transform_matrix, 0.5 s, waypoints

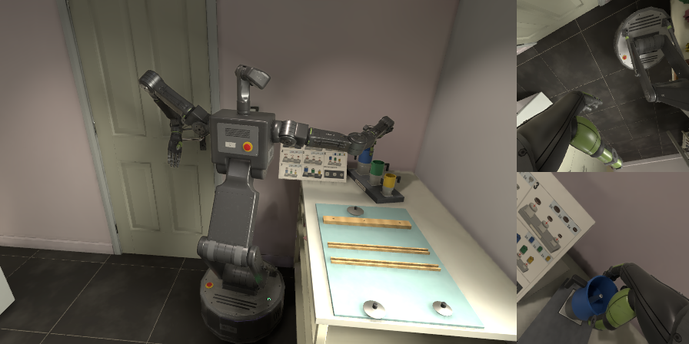R 438 -622 167, 0 1 -100, 90 43 0, 70, tips 15 6 125, 24 92 126, 6 91 125, -10 40 63, -21 39 57. L 24 379 162, -88 -37 -30, -21 -25 94, 96, tips 15 12 123, 21 -106 124, 4 -106 125, -13 -107 122, -28 -104 102. Base. Camera -1320 -438 785, 88 23 -42, 27 -96 2
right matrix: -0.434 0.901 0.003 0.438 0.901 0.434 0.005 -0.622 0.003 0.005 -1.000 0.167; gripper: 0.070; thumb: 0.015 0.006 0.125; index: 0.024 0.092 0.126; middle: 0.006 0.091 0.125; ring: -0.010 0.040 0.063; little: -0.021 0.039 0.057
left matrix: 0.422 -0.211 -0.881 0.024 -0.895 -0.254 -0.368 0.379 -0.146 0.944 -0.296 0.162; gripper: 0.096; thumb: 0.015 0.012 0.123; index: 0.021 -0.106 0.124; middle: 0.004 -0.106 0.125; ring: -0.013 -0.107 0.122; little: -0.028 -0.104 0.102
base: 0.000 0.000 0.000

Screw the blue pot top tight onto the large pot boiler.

right matrix: 0.095 0.995 0.002 0.437 0.995 -0.095 0.005 -0.621 0.005 0.002 -1.000 0.167; gripper: 0.055; thumb: 0.018 0.046 0.117; index: 0.022 0.069 0.125; middle: 0.006 0.068 0.121; ring: -0.010 0.040 0.059; little: -0.021 0.040 0.053
left matrix: 0.422 -0.211 -0.882 0.024 -0.894 -0.255 -0.368 0.379 -0.147 0.944 -0.296 0.162
